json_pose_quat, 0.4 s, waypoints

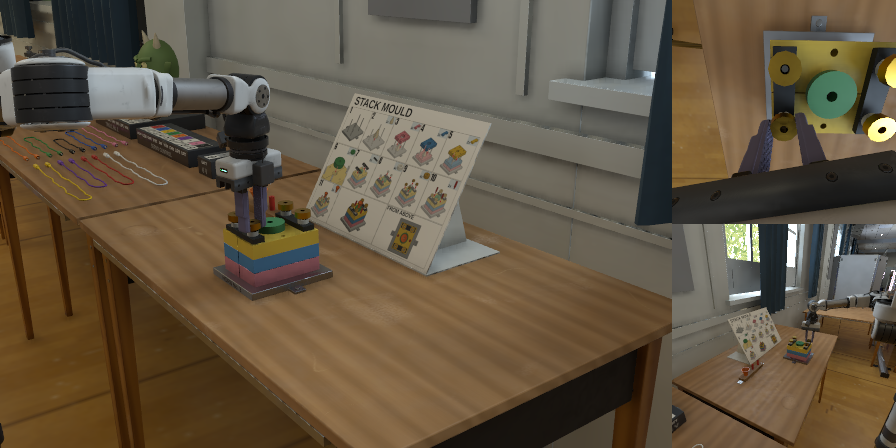R 661 -93 125, 0 2 -100, 83 56 1, 27. Base. Camera 482 -1349 564, 24 91 -33, 97 -26 -2
{"arm": {"position": [0.661, -0.093, 0.125], "rotation": [0.006, -0.471, -0.882, -0.007], "gripper": 0.027}, "base": [0.000, 0.000, 0.000]}

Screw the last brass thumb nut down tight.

{"arm": {"position": [0.661, -0.092, 0.126], "rotation": [0.008, -0.800, -0.600, -0.001], "gripper": 0.037}}
